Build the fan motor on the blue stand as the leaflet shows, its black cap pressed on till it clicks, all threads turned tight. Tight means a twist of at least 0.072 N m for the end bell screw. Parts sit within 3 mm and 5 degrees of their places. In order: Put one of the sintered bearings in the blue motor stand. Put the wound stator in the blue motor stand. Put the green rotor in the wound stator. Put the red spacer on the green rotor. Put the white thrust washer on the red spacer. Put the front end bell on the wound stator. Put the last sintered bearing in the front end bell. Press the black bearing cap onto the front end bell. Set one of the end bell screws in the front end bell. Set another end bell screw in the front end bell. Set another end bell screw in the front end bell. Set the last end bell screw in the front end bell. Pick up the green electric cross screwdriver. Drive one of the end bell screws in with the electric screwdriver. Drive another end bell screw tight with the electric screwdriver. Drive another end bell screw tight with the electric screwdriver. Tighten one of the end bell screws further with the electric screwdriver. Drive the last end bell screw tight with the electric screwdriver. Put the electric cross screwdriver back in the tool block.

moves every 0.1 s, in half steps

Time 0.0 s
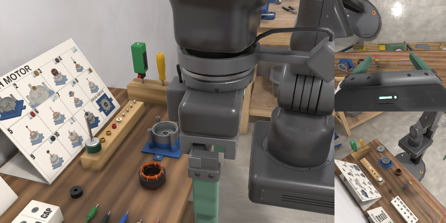C530 R507558316500600500473500404110e561472386

R500500503
R499500507500502500500
R495504512498506499494
R490508523497512497500
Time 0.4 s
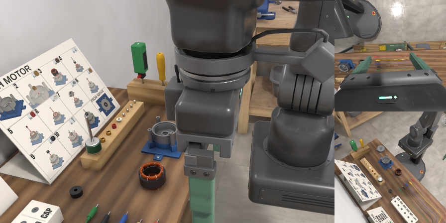C530 R506559317501600499470500405110e561472386

R484514537495518496487
R479520548494524498500
R473524559493532496489
R472526563492534493500
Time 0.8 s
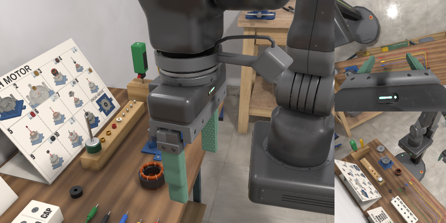C530 R501563328503600494451497413090e561471391

R471526565492536493493
R471526565492536493500
R471526565492536493494
R471526565494536495500
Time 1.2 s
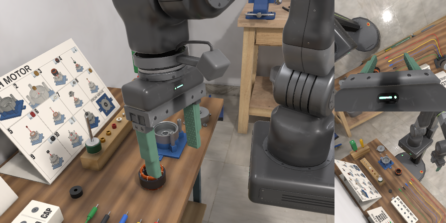C530 R495569341506599487430495429077e561471395

R472526563494536495493
R472526563491536495500
R471526562491536495493
R472526563494536495500
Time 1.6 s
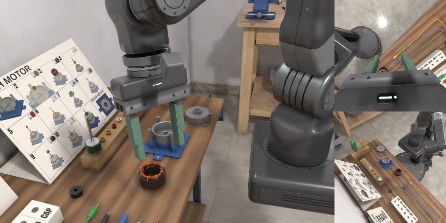C530 R489575354506598480413495451063e559471398

R471526562494536495494
R469526563492536493500
R469526566492536493494
R469528566493536496500
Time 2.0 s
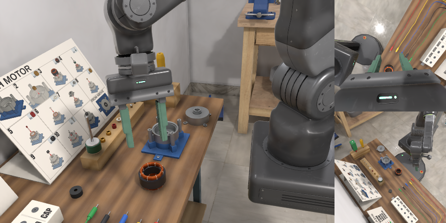C530 R482581368504596473403497476051e555471399

R469528566493536496495
R467528566493536499500
R465528568493536499500
R465528568493538502500
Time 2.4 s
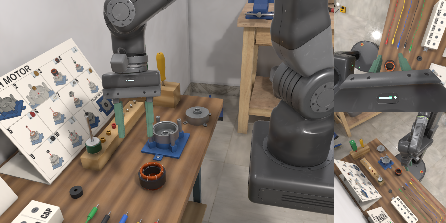C530 R475587382497594466400498503046e549472402

R465528568492538503494
R465528568493536505500
R467528566493536505500
R468526565492536506500
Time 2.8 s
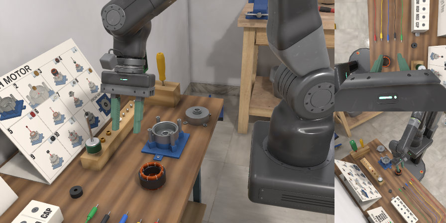C530 R467593396485592463405496531040e542474405

R468526565492536506500
R466526563492536506500
R466526563493536505494
R468524565493536505500
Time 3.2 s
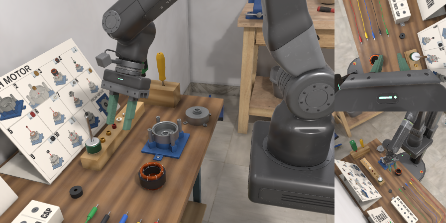C530 R459599410471589464417496555040e535476411

R468524565492536506500
R467524566493536508500
R467526566493536508491
R468526565492538506500
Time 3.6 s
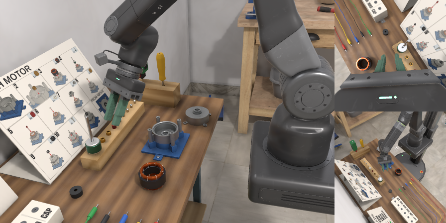C530 R452605424458585468435496575025e528479417

R468526568492538506500
R468526568493536505500
R468530565493534505500
R472536557495530506500
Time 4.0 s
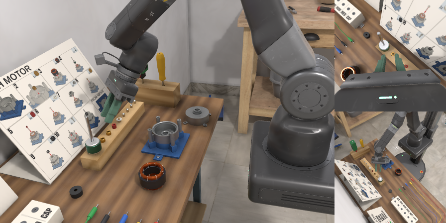C530 R445611439448582476457499590025e521484425

R477540551495526506500
R486538535496518505500
R493528518499510502500
R499516504
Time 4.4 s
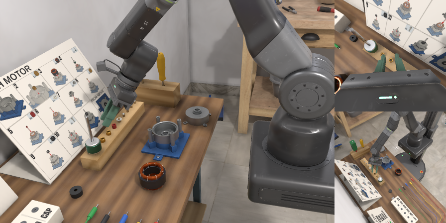C530 R442619445443580480467500594025e514489431

hold
hold
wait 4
R504498498
hold
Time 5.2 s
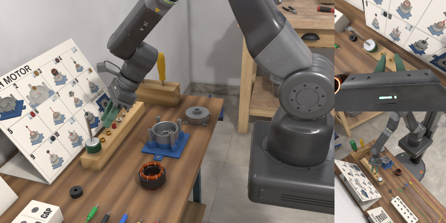C530 R442619445443580480467500594025e514490431

hold
hold
R500506500
R498514499
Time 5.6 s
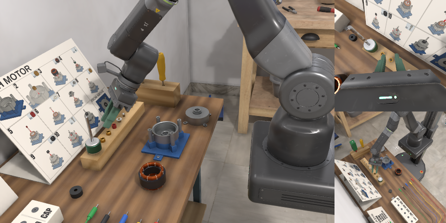C530 R442620445443580480467500594025e513490431

R498524499
R498530499
R500526500
R501518498
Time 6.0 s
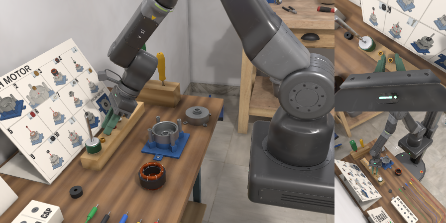C530 R441626445443580480467500594025e509494434

R503508500
hold
hold
R501498498500500500474
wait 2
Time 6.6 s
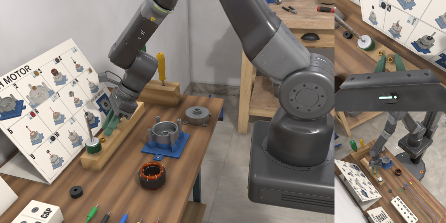C530 R441627445444580480467500594025e509494434

hold
hold
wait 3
R501490498
R503480497
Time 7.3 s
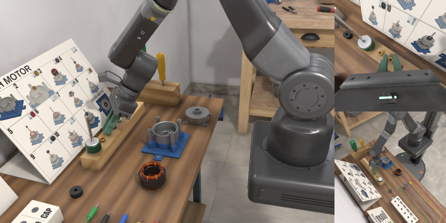C530 R441626445444580480467500594014e509494434

R504466498
R511456499
R538458499500504500500
R568468495500506500500
